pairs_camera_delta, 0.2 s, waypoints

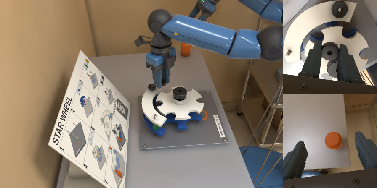R 236 -328 1283, -54 69 48, -11 -62 78, 84. L 71 -44 965, 7 76 65, 74 -47 47, 29. Base. Camera 1611, -7 -76 -65

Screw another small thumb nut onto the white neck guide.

R: position x=+0 y=+0 z=+0 | L: position x=-12 y=+33 z=-32 rotation rx=-0.6 ry=-6.4 rz=-5.2 grip=-29 | base forward=+0 left=+0 turn_left=+0.0
